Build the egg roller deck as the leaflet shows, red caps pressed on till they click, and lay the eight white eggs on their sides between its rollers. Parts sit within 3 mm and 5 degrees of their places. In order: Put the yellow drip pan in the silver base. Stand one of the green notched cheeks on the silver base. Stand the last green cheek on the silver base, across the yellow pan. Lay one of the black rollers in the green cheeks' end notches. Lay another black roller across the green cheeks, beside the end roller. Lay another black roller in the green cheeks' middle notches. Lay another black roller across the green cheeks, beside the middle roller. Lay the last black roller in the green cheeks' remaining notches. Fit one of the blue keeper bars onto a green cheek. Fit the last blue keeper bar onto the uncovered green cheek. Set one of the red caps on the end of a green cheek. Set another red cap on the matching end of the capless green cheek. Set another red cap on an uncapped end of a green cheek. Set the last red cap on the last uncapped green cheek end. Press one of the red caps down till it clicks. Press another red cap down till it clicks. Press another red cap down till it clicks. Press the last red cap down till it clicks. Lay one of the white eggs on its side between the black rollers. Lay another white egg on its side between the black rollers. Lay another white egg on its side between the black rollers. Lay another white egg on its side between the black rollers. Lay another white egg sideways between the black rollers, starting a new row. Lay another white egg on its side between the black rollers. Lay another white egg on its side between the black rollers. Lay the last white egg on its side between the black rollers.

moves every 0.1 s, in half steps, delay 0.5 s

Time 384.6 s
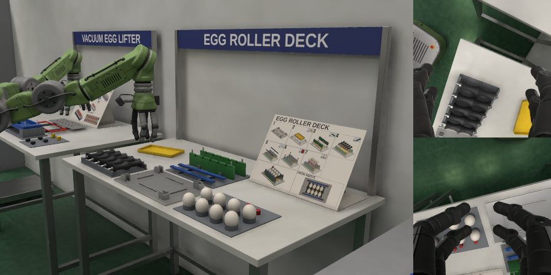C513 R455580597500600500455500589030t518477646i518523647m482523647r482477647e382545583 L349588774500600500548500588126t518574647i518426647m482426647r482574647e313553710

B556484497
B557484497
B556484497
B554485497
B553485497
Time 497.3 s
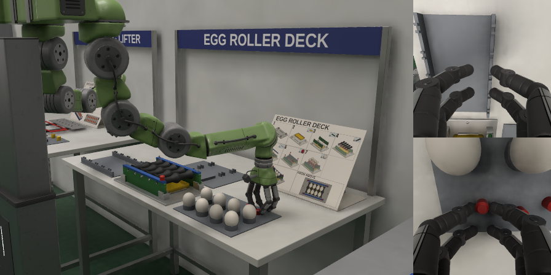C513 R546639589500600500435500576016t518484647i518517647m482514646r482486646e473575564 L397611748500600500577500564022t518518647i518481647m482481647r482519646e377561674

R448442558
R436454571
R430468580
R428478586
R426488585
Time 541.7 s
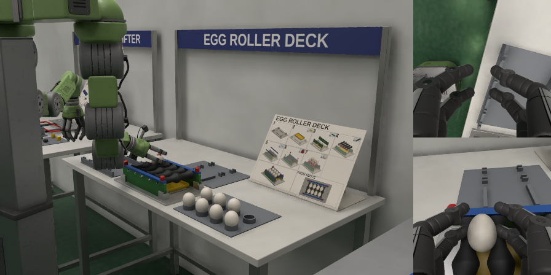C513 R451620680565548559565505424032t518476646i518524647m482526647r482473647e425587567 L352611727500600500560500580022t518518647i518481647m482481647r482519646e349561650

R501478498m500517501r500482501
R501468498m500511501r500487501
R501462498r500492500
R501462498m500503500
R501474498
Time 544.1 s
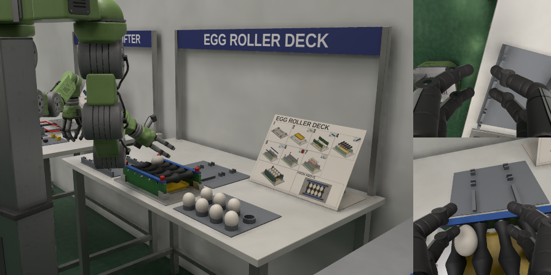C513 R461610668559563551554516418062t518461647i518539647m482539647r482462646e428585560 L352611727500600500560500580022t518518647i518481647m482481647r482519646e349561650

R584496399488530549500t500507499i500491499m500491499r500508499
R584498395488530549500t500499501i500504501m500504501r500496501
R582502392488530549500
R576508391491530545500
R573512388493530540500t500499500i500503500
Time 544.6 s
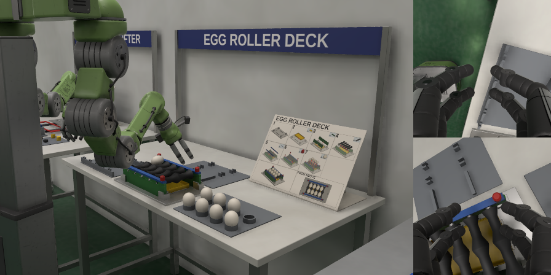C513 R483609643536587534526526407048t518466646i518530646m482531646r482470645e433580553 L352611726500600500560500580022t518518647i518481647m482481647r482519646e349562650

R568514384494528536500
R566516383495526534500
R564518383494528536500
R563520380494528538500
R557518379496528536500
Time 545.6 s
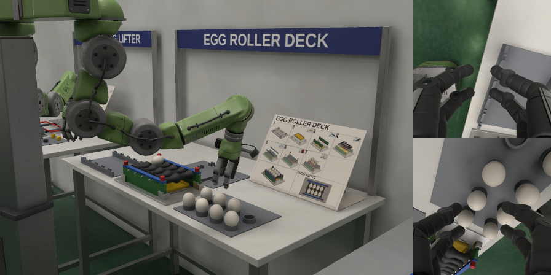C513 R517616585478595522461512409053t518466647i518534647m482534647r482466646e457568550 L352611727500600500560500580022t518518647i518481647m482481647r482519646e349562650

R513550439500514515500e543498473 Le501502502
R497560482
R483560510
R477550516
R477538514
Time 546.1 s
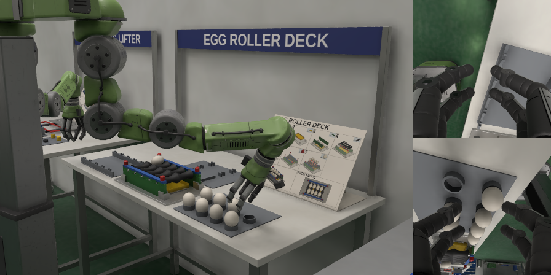C513 R527623555460586531440501420053t518466647i518535647m482534647r482466646e475561539 L352611726500600500560500580022t518518647i518481647m482481647r482519646e349562650

R483530510
R491516504
hold
hold
R500498500
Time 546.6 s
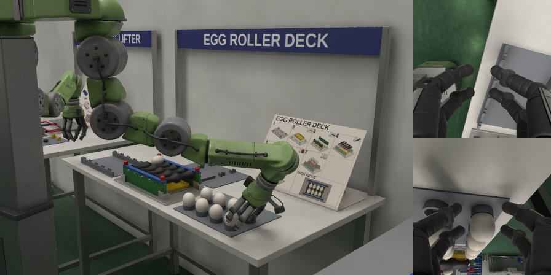C513 R524637555459586531439499421053t518466647i518535647m482534647r482466646e474568539 L352611727500600500560500580022t518518647i518481647m482481647r482519646e349562650

Rt500503500i500497500m500497500r500503500
R498498501t500505500i500492500m500492500r500505500
R495498503t500505500i500495500m500495500
Rt500506500i500495500m500495500r500505500
Rt500506500i500495500m500495500r500505500
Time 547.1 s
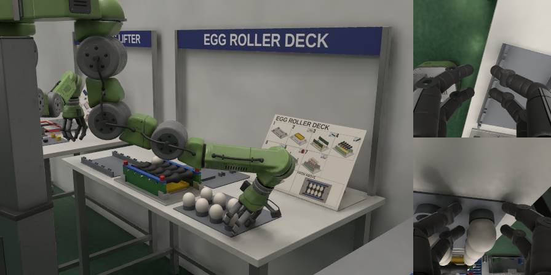C513 R523639555459586531439500421053t518466647i518535647m482534647r482466646e473569539 L352611726500600500560500580022t518518647i518481647m482481647r482519646e349562650

Rr500505500
R498494499t500502499i500496499m500496499r500503499
R498474499t500505498i500492497m500490497r500509497
R498452499t500500499i500499500m500496499r500504500
R497438503t500499501i500501501m500496500r500504500
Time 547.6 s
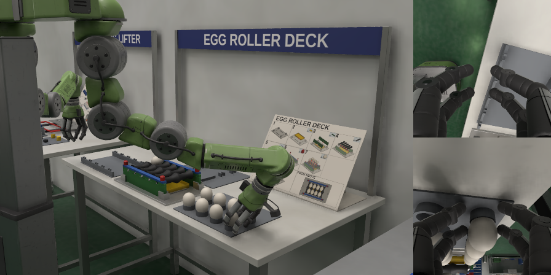C513 R523639556459586531439500421038t518474647i518528647m482529647r482472647e472569540 L352611726500600500560500580022t518518647i518481647m482481647r482519646e349562650

R497434512m500495500r500505500
R493430533500494492500r500506500
R486428558500486484500i500501500m500494499r500507499
R478434587499478475500m500493499
R472444606500476469500r500508499e442500536
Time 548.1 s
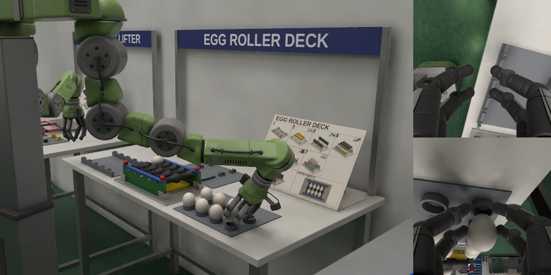C513 R522631556460586531438500421030t518477646i518523646m482527647r482472647e471566540 L352611726500600500560500580022t518518647i518481647m482481647r482519646e349562650

R463460618503476466500m500492498r500508498
R458474619505476466500m500491498r500509498
R456486621507478469500
R456492619506478471500m500490498
R454496618507478469500m500490497r500510497
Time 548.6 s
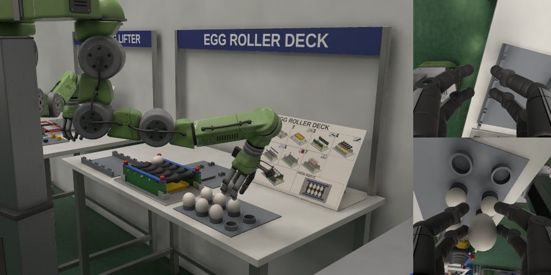C513 R519614574472593526450509414032t518476647i518524647m482527648r482473648e460562546 L352611726500600500560500580022t518518647i518481647m482481647r482519646e349562650

R451498617507476467500m500489497
R442500617511476461500
R437500613514476458500m500488497r500511497
R431502605517476455500
R424504599520476452500r500512497
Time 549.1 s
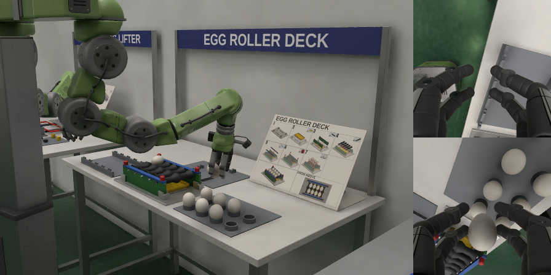C513 R509610606495597525474523406033t518476647i518524647m482527647r482473647e447569552 L352611726500600500560500580022t518518647i518481647m482481647r482519646e349562650

R420508594521476448500m500487496r500512496
R417508589521474446500
R414510586522476444500m500486496r500513496
R412510585524478444500
R413510580522482450500m500486496r500514496
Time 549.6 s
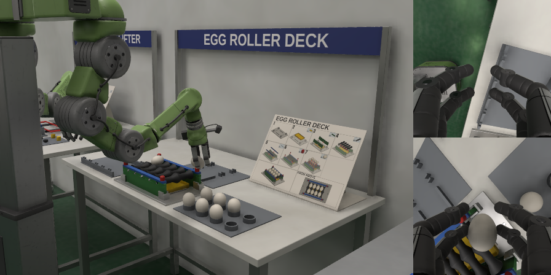C513 R493610635525589537507536407033t518476647i518524647m482527647r482473647e436578551 L352611727500600500560500580022t518518647i518481647m482481647r482519646e349562650

R420510571519484455500m500485496
R435508554516486465500r500515496
R454506537511488474500
R476504518506492485500m500484495
Rr500516496
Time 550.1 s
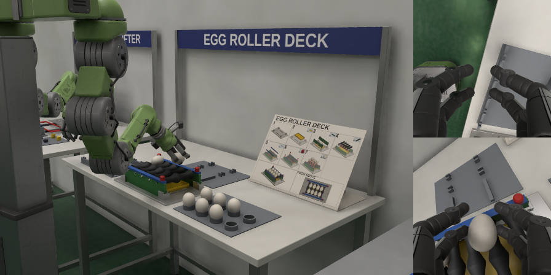C513 R471612659554561558543539419033t518476647i518524647m482527647r482473647e430585547 L352611727500600500560500580022t518518647i518481647m482481647r482519646e349562650

Rm500483495
hold
Rm500483495r500517496
hold
R501500498m500482495r500518496
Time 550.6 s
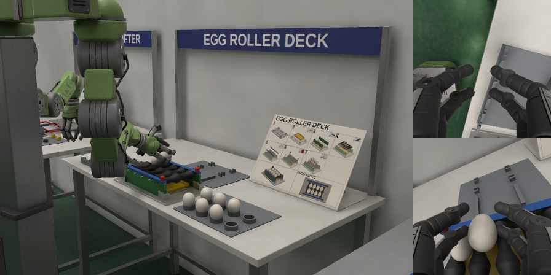C513 R461613669559545567557535426033t518476647i518524647m482526647r482473647e429588549 L352611727500600500560500580022t518518647i518481647m482481647r482519646e349562650

R502502499499498502500r500518495
R503504497499494502500
R503506497499494502500m500481495r500519495
R503510497497494503500
R502518499r500519494
R501522498m500480494r500520494
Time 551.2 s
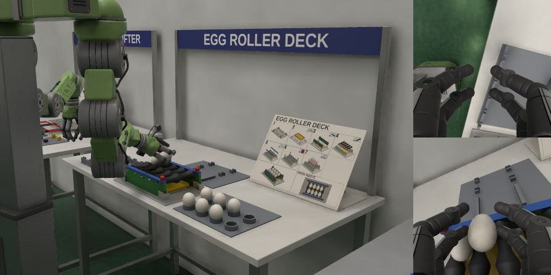C513 R461613669559545567557536426033t518476647i518524647m482526647r482474647e429588549 L352611727500600500560500580022t518518647i518481647m482481647r482519646e349562650

R501522498
R501514498m500479494
R501506496
Rm500479493r500521493
Rm500479493
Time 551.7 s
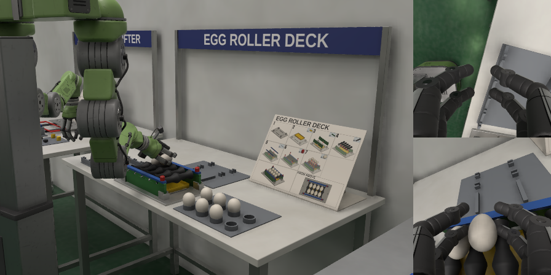C513 R462618669555548569559535428033t518476647i518524647m482526647r482474647e429588548 L352611727500600500560500580022t518518647i518481647m482481647r482519646e349562650

Rm500478493
Rt500499500i500501500m500479493
Rt500493500i500507500m500485494r500515494
R499500498502500499500t500488500i500512500m500492496r500508495
Rt500484500i500516500m500499497r500500497
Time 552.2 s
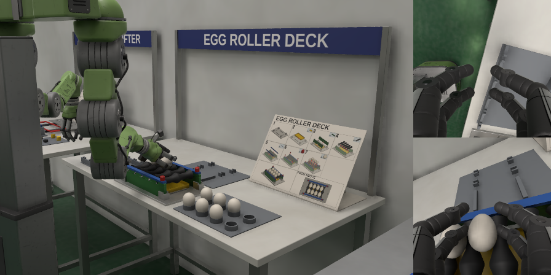C513 R462619669555547569560536428033t518476647i518524647m482526647r482474647e429588548 L352611727500600500560500580022t518518647i518481647m482481647r482519646e349562650

Rt500483500i500518500m500508499r500492499
R501494496t500485500i500516500m500516501r500485501
R503490497i500511500m500519501r500481501
R504482495m500517501r500483501
R504472493m500511501
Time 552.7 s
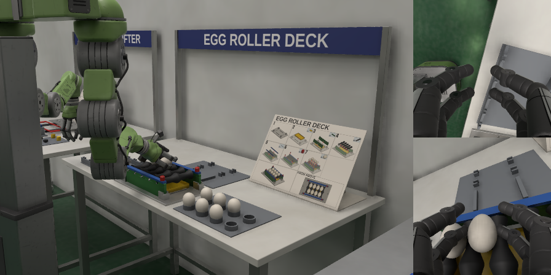C513 R461619669555547569560536428054t518464647i518535647m482527645r482473645e429589548 L352611727500600500560500580022t518518647i518481647m482481647r482519646e349562650

R505464491r500494501
R505462491m500503500
R504468493
R504486495
hold
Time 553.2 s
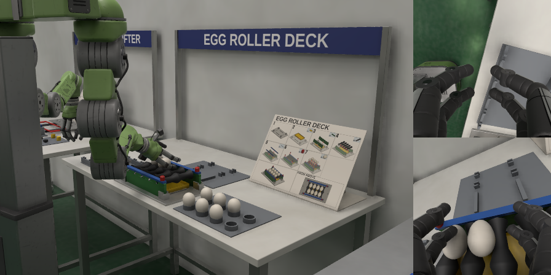C513 R462616668555546569560536428085t518450647i518550647m482548647r482452646e429588547 L352611727500600500560500580022t518518647i518481647m482481647r482519646e349562650

hold
R520494487495506511500t500502500i500499500m500499500
R541488472489512524500t500507500i500494500m500493500r500506500
R561488455485518539500t500512500i500489500m500488500r500511500
R573492439484522550500i500489500m500488500r500511500
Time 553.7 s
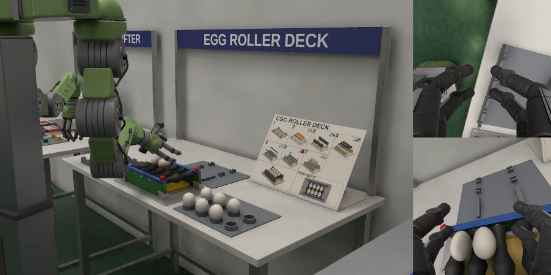C513 R463610667555547569560536428085t518449647i518551647m482551647r482449647e429587547 L352611727500600500560500580022t518518647i518481647m482481647r482519646e349562650

R584494422483524551500i500489500m500489500r500511500
R592496408484526550500t500503500i500495500m500495500r500505500
R595500400483528551500t500504500i500495500m500496500r500505500
R595502400485528554500t500503499i500496499m500496499r500504499
R593506397484530556500t500508498i500488498m500488498r500512498
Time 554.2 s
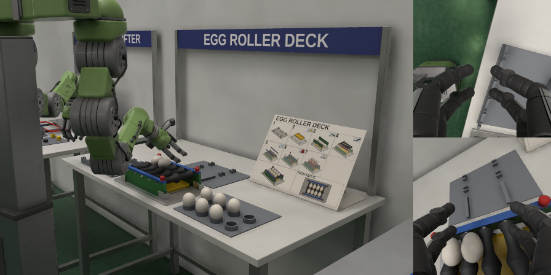C513 R474609659548566558541542419066t518460647i518542647m482541647r482457647e430584548 L352611727500600500560500580022t518518647i518481647m482481647r482519646e349562650

R590510394484530556500t500502500i500497500m500497500r500503500
R587516391485532554500t500500501i500502501m500502501r500499501
R584520386487532553500t500497501r500495501
R581522383490530551500
R575524382490528549500
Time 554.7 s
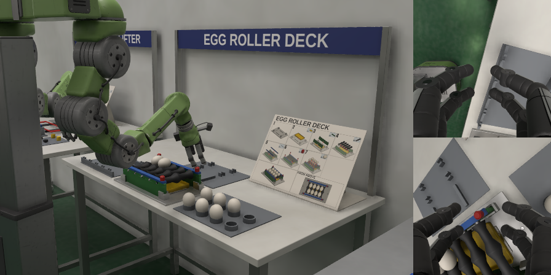C513 R497610633522589540500541409050t518466646i518532646m482532646r482467646e437578552 L352611726500600500560500580022t518518647i518481647m482481647r482519646e349562650

R573526381491526545500m500501500
R570528383492526543500
R567534388492524542500
R559540402494522538500
R534550439495514526500e569482484
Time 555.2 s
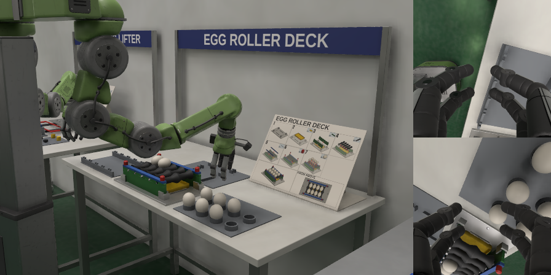C513 R517615604486594531460523411052t518465647i518534647m482534647r482466647e456571554 L352611727500600500560500580022t518518647i518481647m482481647r482519646e349562650

R506560477497508512500e528506495
R484562504 Le501496502
R475554514
R475540514
R480530511
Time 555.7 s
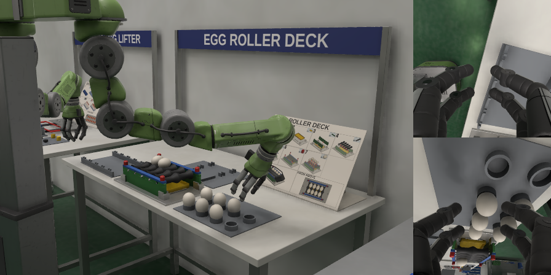C513 R532625579460586532439501421053t518465647i518534647m482534647r482465647e480562549 L352611726500600500560500580022t518518647i518481647m482481647r482519646e349562650

R492516506
hold
hold
hold
hold
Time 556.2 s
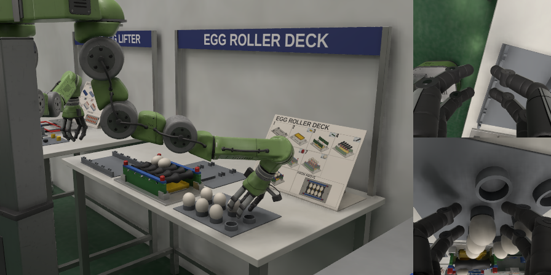C513 R527638582459586532438500421053t518465647i518534647m482534647r482465647e478568549 L352611726500600500560500580022t518518647i518481647m482481647r482519646e349562650

hold
R496500499
hold
hold
Ri500501500
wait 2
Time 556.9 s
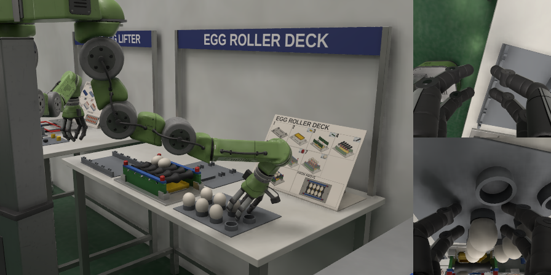C513 R527639582460586532438500421053t518465647i518534647m482534647r482465647e478569550 L352611726500600500560500580022t518518647i518481647m482481647r482519646e349562650

R496498501t500506500i500495500m500495500r500505500
Rt500510500
R496498499t500505500i500495500m500495500r500505500
Rt500505500i500495500m500495500r500506500
Ri500495500m500495500r500506500
R498492499t500503499i500497499m500497499r500503499
R498472499t500506498i500492497m500491497r500509497
R498452499t500510497i500487496m500484495r500515495
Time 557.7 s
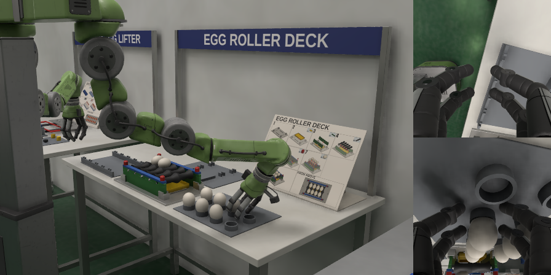C513 R526639582460586532438500421041t518473647i518530647m482530647r482470647e477569550 L352611726500600500560500580022t518518647i518481647m482481647r482519646e349562650

R497436503m500485496
R491430510501498498500t500504499i500494499m500487497r500513497
R478426533500490485500t500492503i500508504m500497501r500503501
R463426558498480470500t500491503i500510504
R448434583500472456500t500493502m500496500r500504500
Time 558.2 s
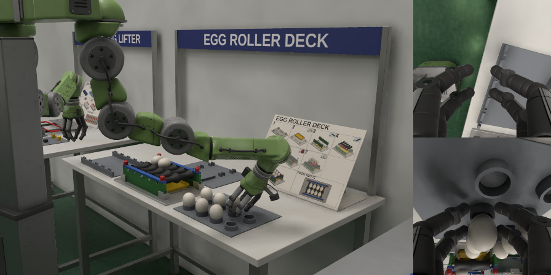C513 R526634582460586532438500421024t518480645i518520644m482527646r482473646e476567550 L352611726500600500560500580022t518518647i518481647m482481647r482519646e349562650

R437446599501466451500m500495499r500505499
R429466607503466451500m500494499r500506499
R426480610505468454500m500493499
R424492609506470456500r500507499
R424498607509468455500m500492499
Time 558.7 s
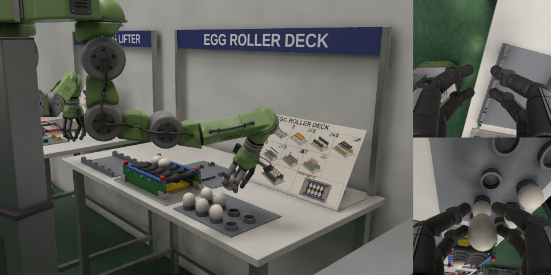C513 R520616594475593527449511415031t518476647i518523647m482528647r482472648e463565553 L352611726500600500560500580022t518518647i518481647m482481647r482519646e349562650

R424502599512468451500m500492498r500508498
R427504590515470448500m500491498
R429504576520470445500r500509498
R432506566522470444500r500509498
R431508562524472444500m500490497r500510497
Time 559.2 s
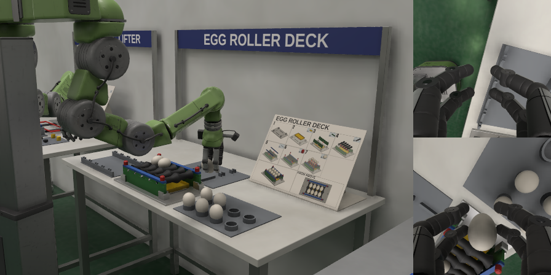C513 R502611623509596527485528405032t518476647i518524647m482527648r482473648e443573555 L352611727500600500560500580022t518518647i518481647m482481647r482519646e349562650

R431508560524476444500
R431510560523478446500m500489497r500511497
R434510556522480450500m500489497r500511497
R446508545519484462500m500488497
R460506530514488473500r500512497
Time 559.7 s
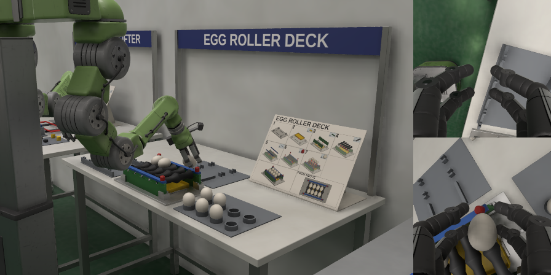C513 R485611644543577547527539412032t518476647i518524647m482527648r482473647e430582545 L352611727500600500560500580022t518518647i518481647m482481647r482519646e349562650

R479504515508494486500m500487496r500512496
Rr500513496
R501500498
Rm500486496
Rr500514496
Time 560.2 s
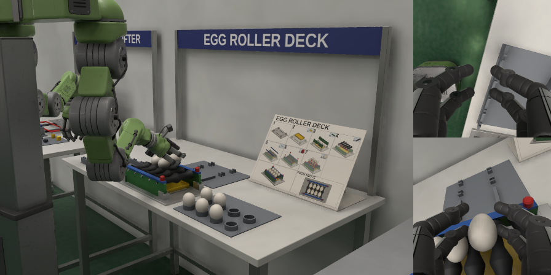C513 R470612658559547565555536424032t518476647i518524647m482527647r482473647e429588540 L352611727500600500560500580022t518518647i518481647m482481647r482519646e349562650

hold
R503500497m500485496
Rr500515496
hold
R501498496m500484496r500516496
Rm500484495
Rm500483495
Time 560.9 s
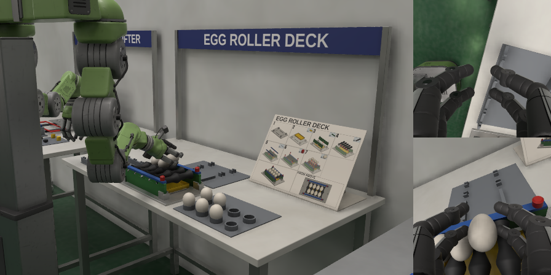C513 R469613659560545567556536425032t518476647i518524647m482527647r482473647e429588540 L352611727500600500560500580022t518518647i518481647m482481647r482519646e349562650

Rr500517496
R501500498500498500500r500517495
R502504499498496501500m500482495
R502506499497494503500r500518495
R502506499496496505500
R502512499m500481495
R502520499499498502500r500519495
R501522498m500481494r500519494
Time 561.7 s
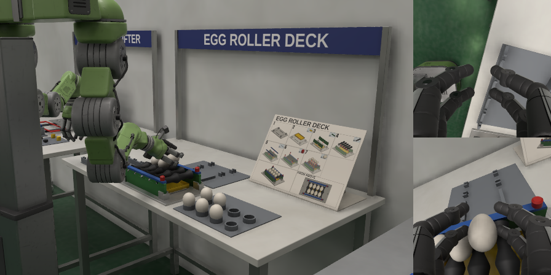C513 R469613659559545567557536426032t518476647i518524647m482526647r482474647e429588539 L352611727500600500560500580022t518518647i518481647m482481647r482519646e349562650

R501518496m500480494
R501510498r500520494
hold
Rm500479494
hold
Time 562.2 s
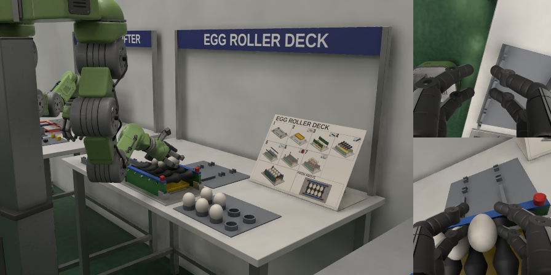C513 R470617659556548568558536427032t518476647i518524647m482526647r482474647e429588540 L352611727500600500560500580022t518518647i518481647m482481647r482519646e349562650

Rt500498500i500502500m500480494r500519494
Rt500493500i500508500m500486495r500513495
R499498496501500498500t500488500i500513500m500493496r500506496
Rt500484500i500517500m500501498r500499498
Rt500483500i500518499m500510499r500490499
R501496496t500485500i500516500m500517501r500483501
R503490497m500519501r500481501
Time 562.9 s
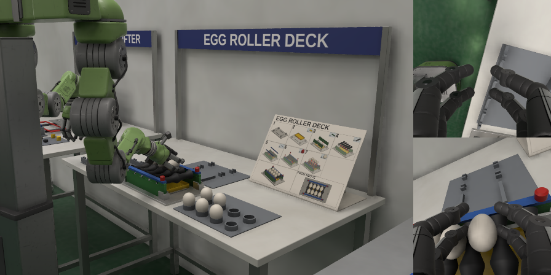C513 R470619659556548568558536427034t518474647i518525647m482526647r482474647e429588540 L352611727500600500560500580022t518518647i518481647m482481647r482519646e349562650

R504480495i500505500m500516501r500484501
R504470493m500510500
R504464493
R507462491
R504472493
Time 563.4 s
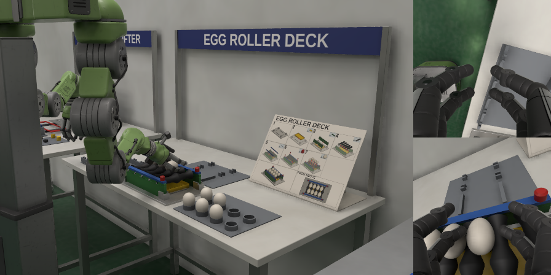C513 R470618659556548568559535427080t518451647i518548647m482538646r482462646e429588539 L352611727500600500560500580022t518518647i518481647m482481647r482519646e349562650

hold
R501496498
hold
hold
hold
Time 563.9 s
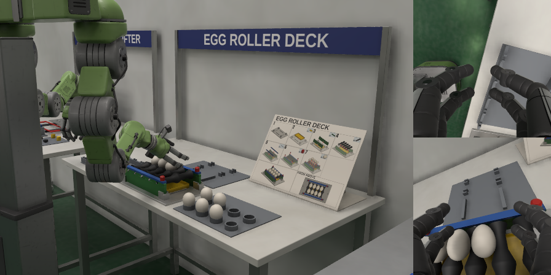C513 R471611658556548568559535427086t518449647i518551647m482551646r482450647e429587538 L352611727500600500560500580022t518518647i518481647m482481647r482519646e349562650

R511492489495504511500t500506500i500496500m500495500r500505500
R524488482488508521500t500512500i500491500m500489500r500510500
R534488474478510533500t500513500i500489500m500488500r500512500
R540492468473512544500t500508500i500489500m500488500r500512500
R549492451471518550500i500495500m500495500r500505500
R558494433473524553500t500504500i500495500m500495500r500505500
